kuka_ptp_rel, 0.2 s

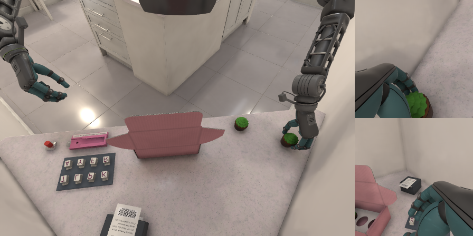R joints 25 89 -31 107 122 -43 5, 501 -351 252, -9 61 -78, 99 14 0, 30, tips 15 24 124, 24 69 125, 7 69 125, -10 40 66. L joints 91 74 -123 98 45 -37 73, 541 470 45, 0 -3 -100, -95 -32 1, 50, tips 15 -13 124, 24 -78 126, 7 -79 126, -10 -41 61. Torso joints 386. Base. Camera 870 33 666, -55 -2 -83, -4 100 0

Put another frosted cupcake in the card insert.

R: GRIP(30.3)
L: PTP_REL {A1 2.22, A2 1.38, A3 1.55, A4 3.18, A5 2.04, A6 -3.83, A7 -2.14}
L: GRIP(35.4)
